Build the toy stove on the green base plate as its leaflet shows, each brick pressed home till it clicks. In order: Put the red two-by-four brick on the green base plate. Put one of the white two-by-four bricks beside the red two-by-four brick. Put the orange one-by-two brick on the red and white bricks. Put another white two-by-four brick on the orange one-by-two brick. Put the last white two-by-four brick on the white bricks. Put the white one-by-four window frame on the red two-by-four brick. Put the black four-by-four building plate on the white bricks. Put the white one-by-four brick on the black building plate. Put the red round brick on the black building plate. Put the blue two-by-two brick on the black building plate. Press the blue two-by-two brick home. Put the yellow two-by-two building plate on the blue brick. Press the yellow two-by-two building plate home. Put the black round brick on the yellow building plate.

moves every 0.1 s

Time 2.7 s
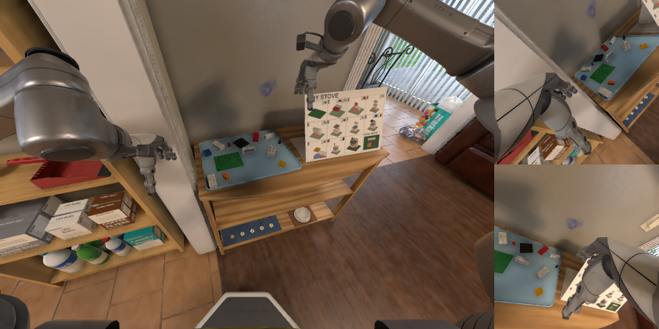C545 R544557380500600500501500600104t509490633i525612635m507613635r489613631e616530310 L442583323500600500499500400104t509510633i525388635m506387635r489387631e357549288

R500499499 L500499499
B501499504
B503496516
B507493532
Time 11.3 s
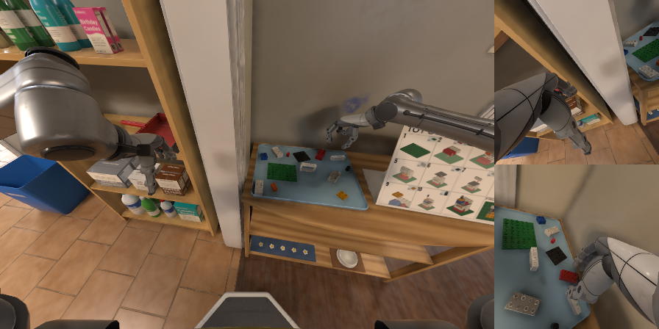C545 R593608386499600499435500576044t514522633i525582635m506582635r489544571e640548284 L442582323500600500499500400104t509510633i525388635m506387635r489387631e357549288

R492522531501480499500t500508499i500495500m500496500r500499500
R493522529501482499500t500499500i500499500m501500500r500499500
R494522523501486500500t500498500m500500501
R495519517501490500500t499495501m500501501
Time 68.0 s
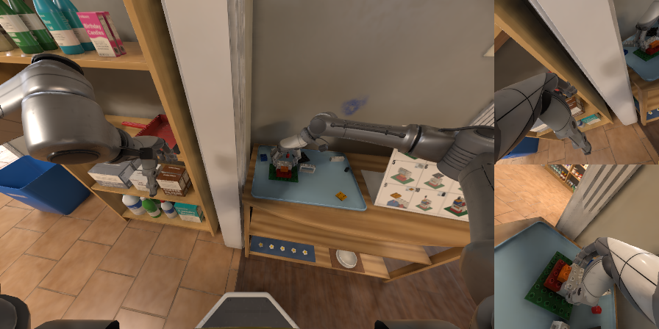C545 R540629378500600502401500516057t512513634i526586635m507586635r489547560e619558311 L442584324500600500499500400104t509510633i525388635m506387635r489387631e357550289

R501513499t505546487i498477496
R501508499t505546487
R501504499t505546487
R501503499t505546487
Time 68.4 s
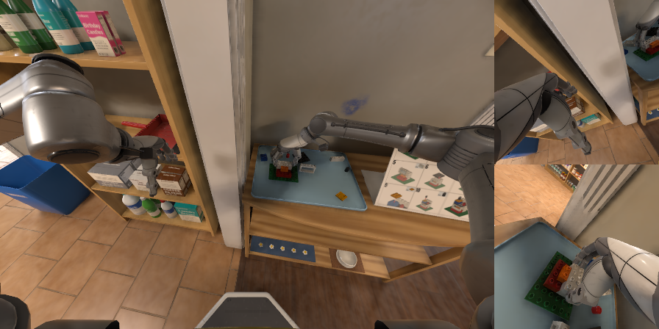C545 R540628377500600501401500516057t512513634i526586635m507586635r489547560e619557310 L442584324500600500499500400104t509510633i525388635m506387635r489387631e357550288

Rt505546487
Rt505546487
Rt505546487
R501503499t503536492i498483497m499483496
R501501499t501512499i499494500m500494499
R501499499t500499500i500501500m500500501
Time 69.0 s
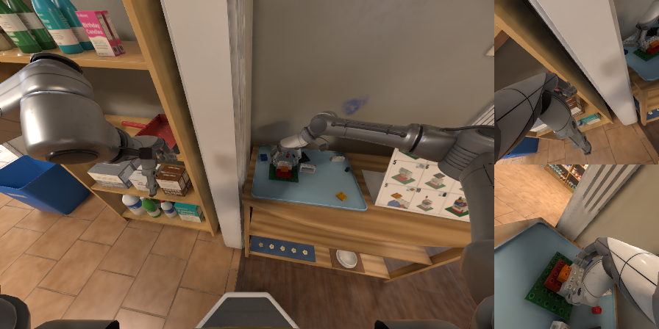C545 R540628377500600501401500516059t512512634i525587635m507587635r489547560e620557310 L442584323500600500499500400104t509510633i525388635m506387635r489387631e357550288

R501499499m500501500
Ri500501500
Rt500500499m500501500
Rt500498500i500503500m500502500
Rt499494500i500507500m500507500r500499503
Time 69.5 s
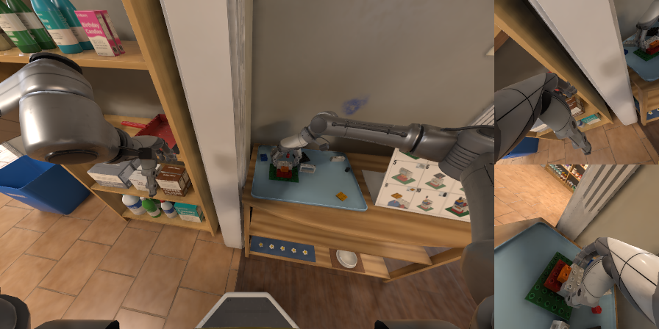C545 R540628376500600501401500516062t512510634i526588635m507589635r489547560e620557309 L442584323500600500499500400104t509510633i525388635m506387635r489387631e357550288

Rt499494500i500509500m500509500r500497507
Rt500497500i500505500m500506500r500497507
R500497499r500498507
R500490499i500501500m500501500
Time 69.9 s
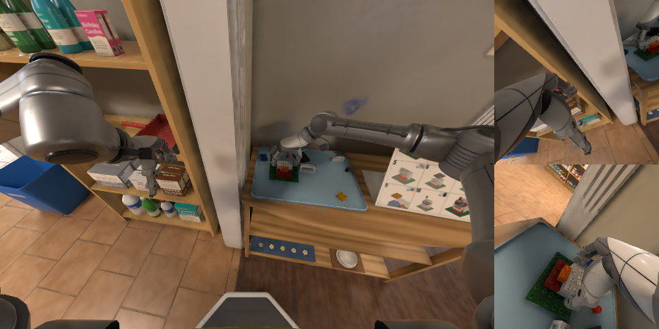C545 R540628376500600501401500516076t511505634i526596635m507597635r489544568e620557309 L442584323500600500499500400104t509510633i525388635m506387635r489387631e357550288

R500484501500502500500i500501500r500500503
R498484509500509500500
R497489517500517500500r500500501e495488505
R496493523500525500500e493490506 Le501502501
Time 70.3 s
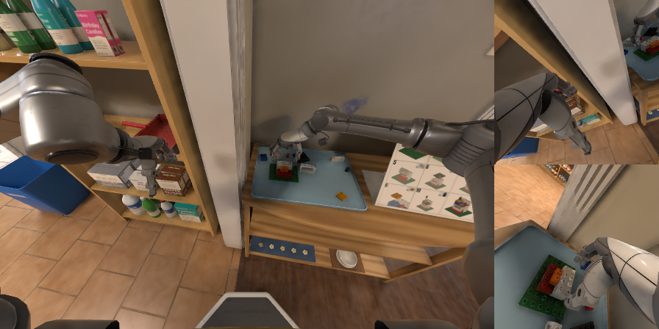C545 R539623380500600500404500528076t511505634i526597635m507598635r489544571e619553310 L442584323500600500499500400104t509510633i525388635m506387635r489387631e357550288

R496495526500530500500
R495497527501533500500
R495499526501533500500
R495499526501532500500
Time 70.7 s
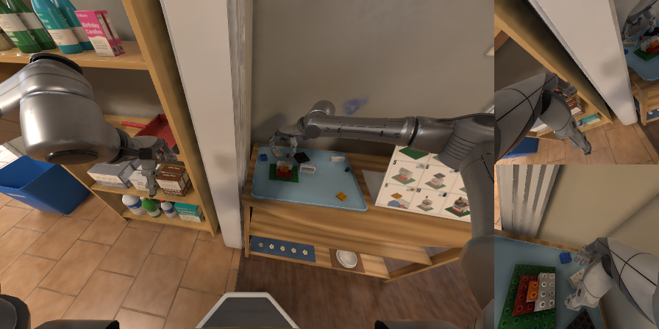C545 R538621391501600499425501566076t511505634i526597635m507598635r489544571e616552313 L442584323500600500499500400104t509510633i525388635m506387635r489387631e357550288

R495500526501531500500
R497501523501527500500
R497503519501522501500
R498504514501516500500
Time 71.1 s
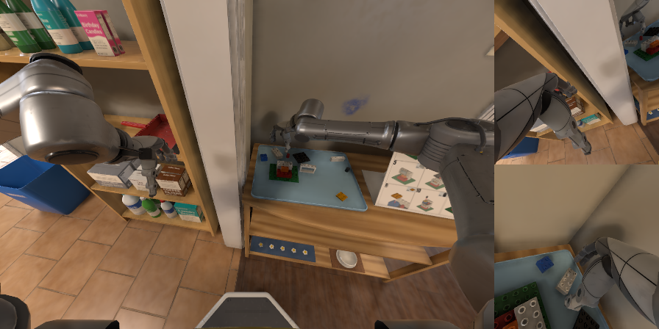C545 R536622401500600499455501589076t511505634i526597635m507598635r489544571e610557316 L442584323500600500499500400104t509510633i525388635m506387635r489387631e357550288

R499504509501510500500
R499502504
R500501501
R500500499501500499500
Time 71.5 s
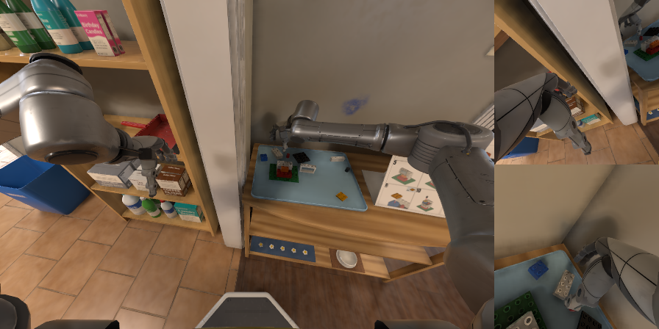C545 R536623404500600499463500593076t511505634i526597635m507598635r489544571e608559318 L442584323500600500499500400104t509510633i525388635m506387635r489387631e357550288

hold
hold
R501505499
R501512499
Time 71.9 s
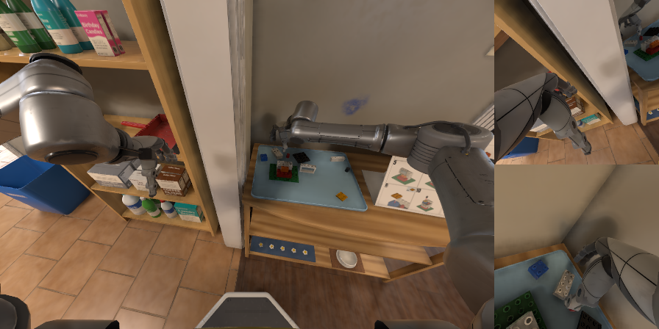C545 R536624404500600500463500593076t511505634i526597635m507598635r489544571e608560318 L442584323500600500499500400104t509510633i525388635m506387635r489387631e357550288

R501517499500501501500
R500517499
R500516499
R501514499e496508501
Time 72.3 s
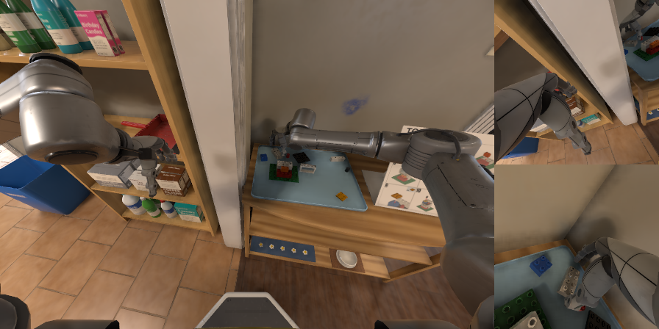C545 R536631404500600500464500593076t511505634i526597635m507598635r489544571e607564318 L442584323500600500499500400104t509510633i525388635m506387635r489387631e357550288

R501510499e496505502
R500506499e496504502
hold
hold
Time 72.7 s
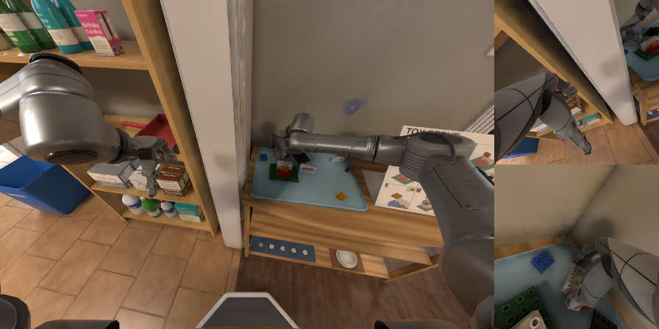C545 R536635404500600500464500593076t511505634i526597635m507598635r489544571e607566318 L442584323500600500499500400104t509510633i525388635m506387635r489387631e357550288

hold
Rt500502500i500498500m500498500
Rt501506500i500495500m500495500
Ri500495500
Rt501505500i500495500m500495500
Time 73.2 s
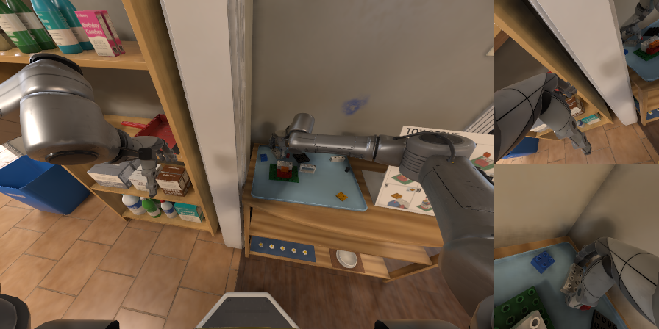C545 R536635404500600500464500593067t512510634i526593635m507593635r489544571e607566318 L442584323500600500499500400104t509510633i525388635m506387635r489387631e357550288

Rt501505500i500495500m500495500
Rt501505500i500495500m500495500
Ri500495500m500495500
Rt500507500i500497500m500497499
Rt502525497i499489499m500489498r500500498
Rt504541490i498481497m499482495r500500497
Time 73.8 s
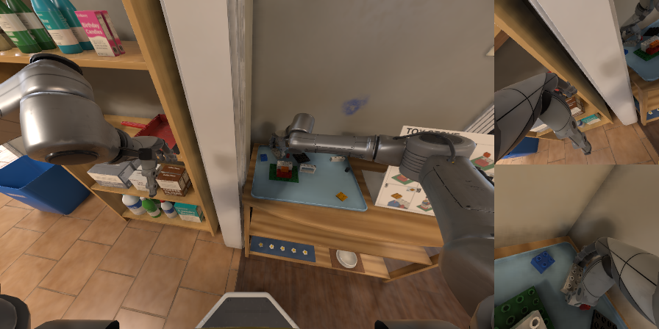C545 R536635404500600500464500593059t512513634i526589635m507589635r489544571e607566318 L442584323500600500499500400104t509510633i525388635m506387635r489387631e357550288

Rt504544487i498478496m499479494r500500497
Rt504545487i498476496m499477494r500500497
R500498499t504544487i498475496m499476494r500500497
R500493499t504544487r500500497
